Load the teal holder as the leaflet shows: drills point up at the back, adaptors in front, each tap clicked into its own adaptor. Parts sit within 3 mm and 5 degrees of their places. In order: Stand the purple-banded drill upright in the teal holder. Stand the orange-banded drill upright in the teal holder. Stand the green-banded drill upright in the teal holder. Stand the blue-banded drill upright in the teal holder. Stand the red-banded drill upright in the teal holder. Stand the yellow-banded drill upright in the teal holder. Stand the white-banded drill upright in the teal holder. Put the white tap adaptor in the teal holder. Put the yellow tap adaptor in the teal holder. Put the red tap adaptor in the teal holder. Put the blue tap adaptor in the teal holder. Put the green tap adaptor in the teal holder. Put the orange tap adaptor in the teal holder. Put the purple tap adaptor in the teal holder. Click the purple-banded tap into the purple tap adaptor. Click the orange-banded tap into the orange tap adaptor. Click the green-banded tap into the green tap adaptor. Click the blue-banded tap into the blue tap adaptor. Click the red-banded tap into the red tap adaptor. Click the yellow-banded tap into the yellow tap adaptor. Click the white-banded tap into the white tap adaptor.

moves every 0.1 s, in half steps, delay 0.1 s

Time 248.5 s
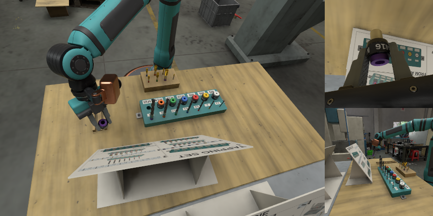C556 R465630316523594474574501567031

R605506609497500495500
R610506604492500492500
R616506598485500486500
R618508591479498480500
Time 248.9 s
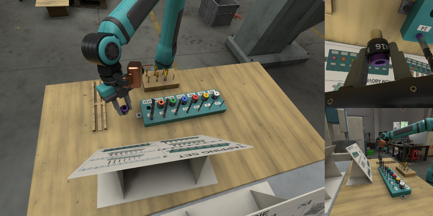C556 R481632333524593472574501567031

R615514584477500479500
R602522572478500478500
R573532551484500485500
R540540529
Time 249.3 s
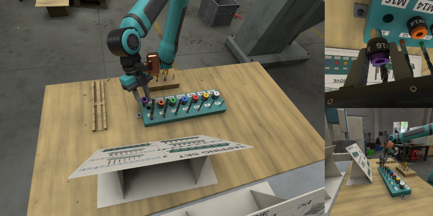C556 R499634345534586462574500567031

R517534511
hold
hold
hold
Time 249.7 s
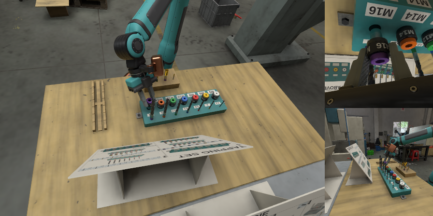C556 R502640347536584460574500567031

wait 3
R497498503
R497498503498500499500
hold
hold
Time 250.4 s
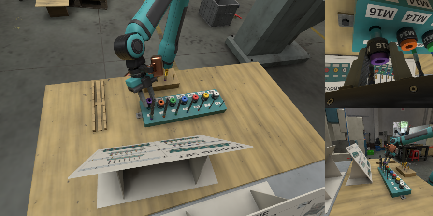C556 R502640347536584460574501567031

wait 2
R500498500
R500500500503500499500
R500506500
R499510502
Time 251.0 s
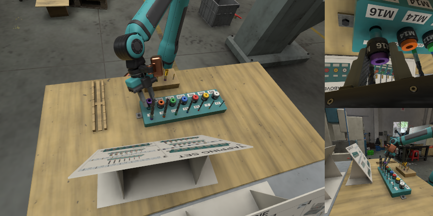C556 R502640347536584460574500567031

R499512502
R499512502
R499512502
R499512502
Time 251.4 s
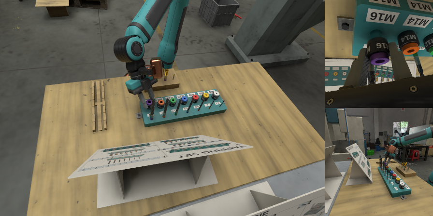C556 R502642347536584461574499567031

R499514502
R499514502
R499514502
R499512502
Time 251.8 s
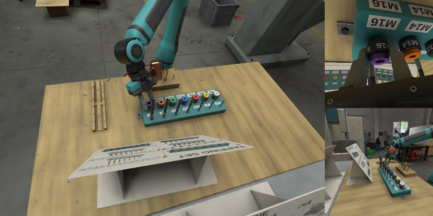C556 R502645347536584461574500567031

R499510502
hold
hold
R499498502
